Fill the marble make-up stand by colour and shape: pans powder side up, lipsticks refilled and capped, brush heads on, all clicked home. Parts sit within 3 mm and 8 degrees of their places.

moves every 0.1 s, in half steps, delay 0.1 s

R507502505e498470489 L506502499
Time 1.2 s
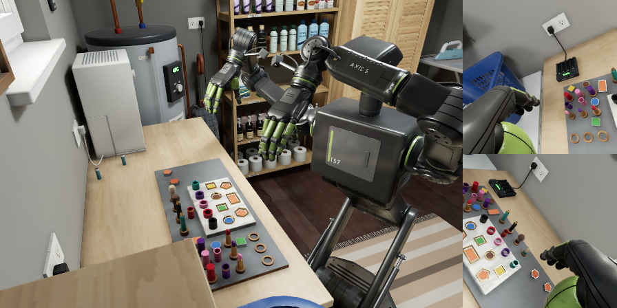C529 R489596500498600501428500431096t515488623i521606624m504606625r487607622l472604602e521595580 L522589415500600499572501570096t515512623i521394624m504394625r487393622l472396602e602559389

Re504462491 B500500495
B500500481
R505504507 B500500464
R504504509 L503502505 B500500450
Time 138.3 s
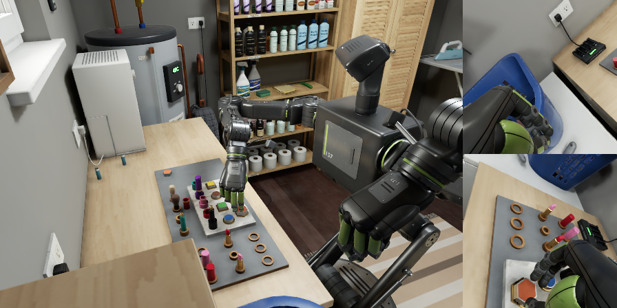C529 R498652441499600500484500401019t515529624i524563625m507563625r491540566l479539560e496612542 L542593336500600499597500524000t515459623i524451625m506450625r490459561l478460555e629592351

Rt500504500i500495500m500495500
Rt500505500i500495500m500495500
R504502503t500505500i500495500m500495500
R502510502t500505500i500495500m500495500
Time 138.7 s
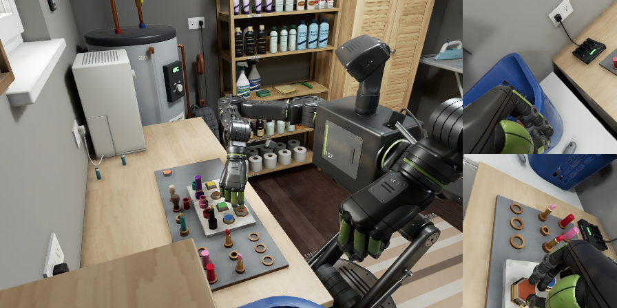C529 R498652441499600500484500401008t515534624i524557626m507556625r491540566l479539560e496612542 L542593336500600499597500524000t515459623i524451625m506450625r490459561l478460555e629592351

R502518502t500505500i500494500m500495500
R502522502t500505500
R503526505t500506500
R507532505t500503499m500499499
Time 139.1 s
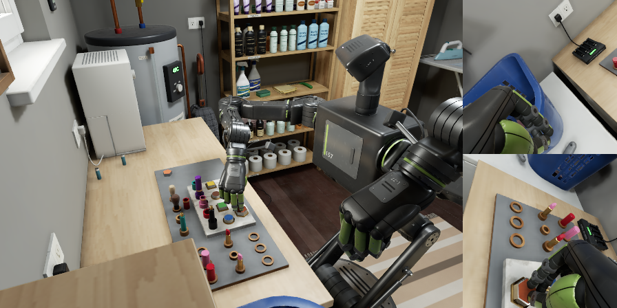C529 R497654441499600499484499401000t515538625i524551626m507551626r491540566l479539560e496613543 L542593336500600499597500524000t515459623i524451625m506450625r490459561l478460555e629592351

R507538507t501509497i499496498m499496498r500500499l500500499
R507536507t502515494i498493497m499493496r500500497l500500497
R507536507t502519493i498492497m499492496l501500497
Rr499500497
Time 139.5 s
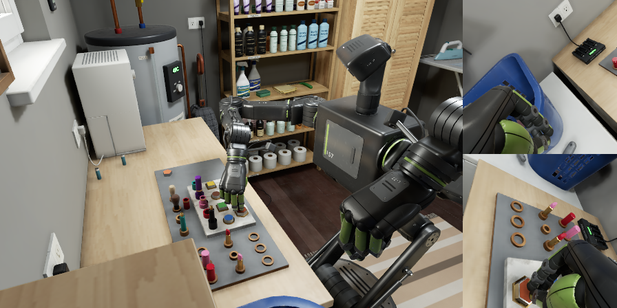C529 R498655441498600499484498401000t514541624i523549625m506549624r491540564l479539558e497614543 L542593336500600499597500524000t515459623i524451625m506450625r490459561l478460555e628592351

Rr499500497l501501498
R506532503l500500498
R506522503r500500497l500500498
R506512503r500501497l500500498
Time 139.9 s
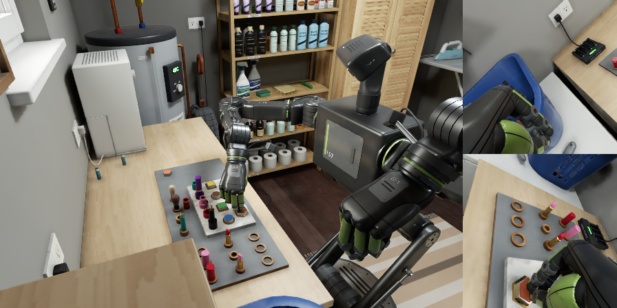C529 R498655441498600499484499401000t514541624i523548625m506548624r490540561l479540555e496614543 L542593336500600499597500524000t515459623i524451625m506450625r490459561l478460555e628592351

R506498503
R506488503r500501497l500501498
R512492500r500501498l500501498
R516506501r500501498l500501498
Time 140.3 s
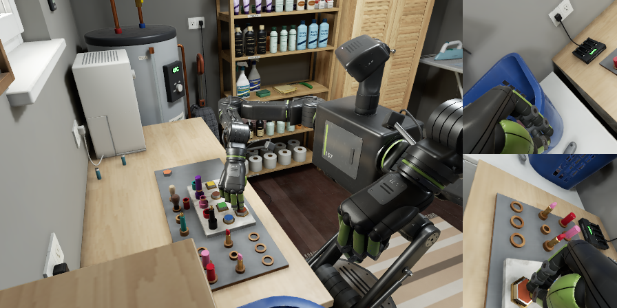C529 R497653441499600500484500401000t515543624i524548625m506549624r490541558l478540553e496613542 L542593335500600499597500524000t515459623i524451625m506450625r490459561l478460555e628592351

R512518502r500501499
R506520503r500501499l500501499
R501526504
R501532506
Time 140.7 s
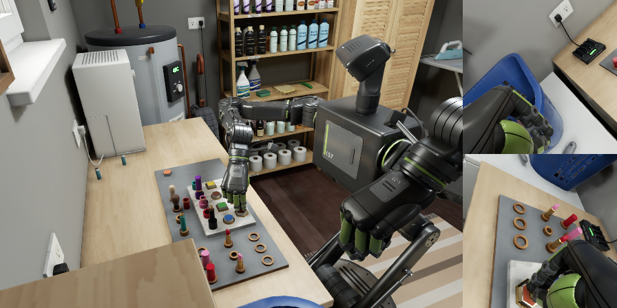C529 R499654440498600499484499401000t514542624i523548625m506549624r490542556l478542551e496614542 L542593336500600499597500524000t515459623i524451625m506450625r490459561l478460555e629592351

R501534506e497514483
Re497512483
hold
hold
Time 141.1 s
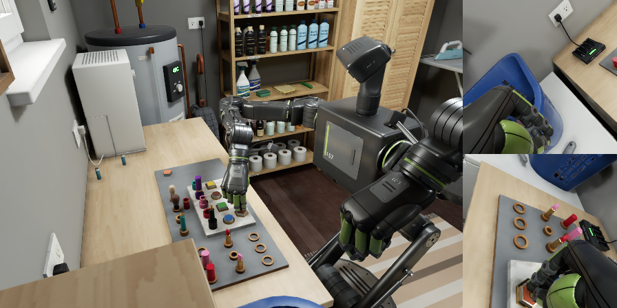C529 R499655441499600499484499401000t515543624i524548625m506549624r490542556l478542551e496613542 L542593336500600499597500524000t515459623i524451625m506450625r490459561l478460555e628593352

R501522504
R503510505
R504496503
R504486501
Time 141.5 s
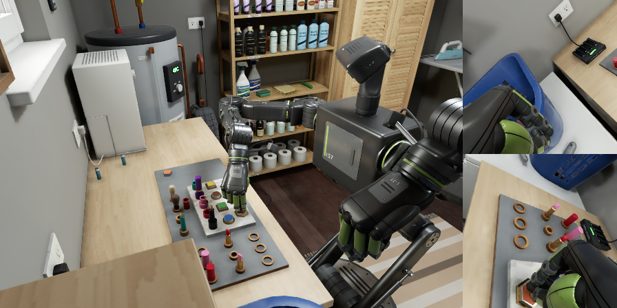C529 R499655440499600500484500401000t515543624i524548625m506549624r490542556l478542551e496613542 L542593335500600499597500524000t515459623i524451625m506450625r490459561l478460555e628592352

R506484503
hold
hold
hold
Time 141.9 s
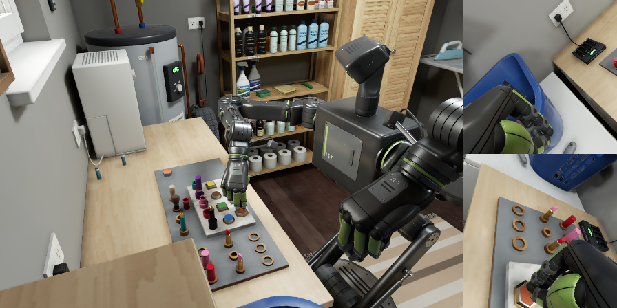C529 R499652441499600500484500401000t515543624i524548625m506549624r490542556l478542551e496611542 L542593336500600499597500524000t515459623i524451625m506450625r490459561l478460555e628593352

R502484488t502515494
R502468470500504500500t502508496i499500499m500499498r500500502l501499501
R504468438500512500500t501495499i501509500m500509500r500498506l501499503
R503476411500520500500t500486501i501514501m500516501l501498507
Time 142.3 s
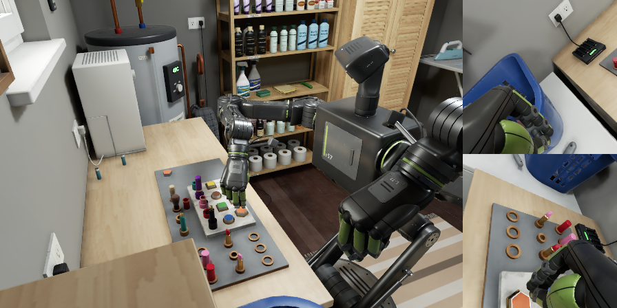C529 R499648435499600500482500402000t515543623i524550625m506550624r490542557l478541552e496609538 L542593336500600499597500524000t515459623i524451625m506450625r490459561l478460555e628592352

R503478399500520500500t500485502i500514501m500513501r500498508e504488376
R503480399500518500500i499510500m500510501l500499504e513486380
R503482401500518500500t500495500m500504500r500500503l500499502
R503482401498520500500i500502500r500500501
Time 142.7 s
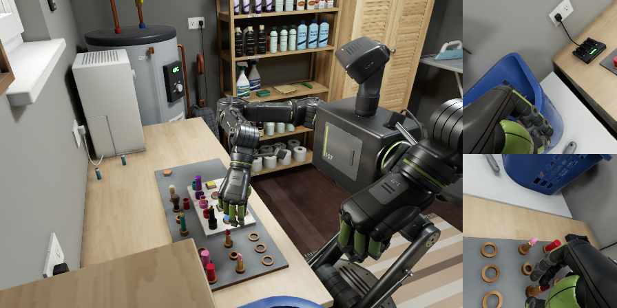C529 R498643413499600501468501405021t515529625i524564625m506565625r490540565l479539558e497604516 L542593335500600499597500524000t515459623i524451625m506450625r490459561l478460555e628593352

R503484403498520502500l500500501
R503492409500518502500
R505510442500514500500
R504526478
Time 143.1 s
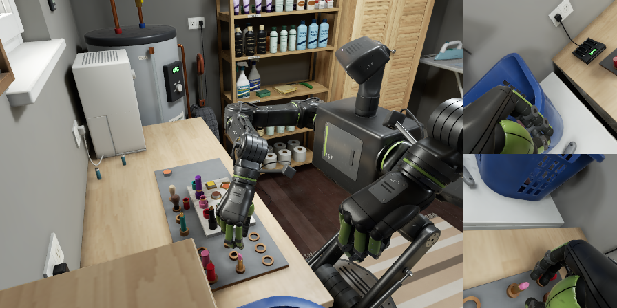C529 R498640391499600501455501411023t515528624i524566626m506566625r490540566l478539559e504601493 L542593335500600499597500524000t515459623i524451625m506450625r490459561l478460555e628593352

R500522500498502502500
hold
R505500505
hold
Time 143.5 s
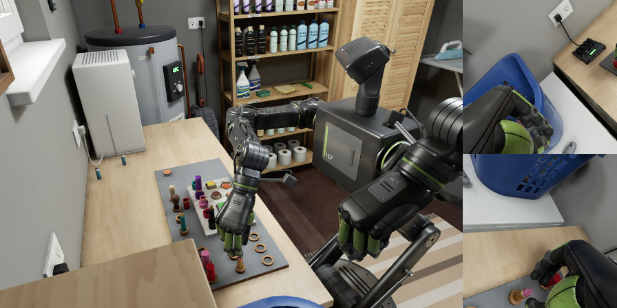C529 R497644390499600500453500412023t515528624i524566626m506566625r490540566l478539559e505602490 L542593336500600499597500524000t515459623i524451625m506450625r490459561l478460555e628592352

R506502503
R501516504
R499530506
R501540506e506532481
